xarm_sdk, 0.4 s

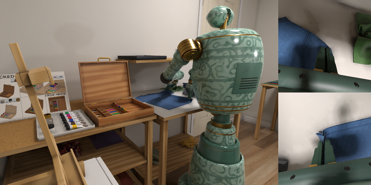R 330 25 35, 13 5 -99, -38 93 0, 4. L 634 80 53, 65 21 -73, 31 -95 0, 2. Base. Camera -828 829 397, 93 -30 -23, -30 -95 0
right.set_servo_cartesian([329.6, 25.3, 35.0, -179.9, 8.3, -158.0])
right.set_gripper_position(33)
left.set_servo_cartesian([634.0, 79.7, 52.6, 179.9, -43.0, 18.3])
left.set_gripper_position(15)
base.move(0.0, 0.0, 0.0)

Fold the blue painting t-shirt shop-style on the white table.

right.set_servo_cartesian([328.5, 26.8, 36.5, -179.9, 8.2, -157.9])
right.set_gripper_position(0)
left.set_servo_cartesian([632.7, 82.5, 59.5, 179.9, -43.0, 18.7])
left.set_gripper_position(0)
base.move(0.0, 0.1, 0.0)
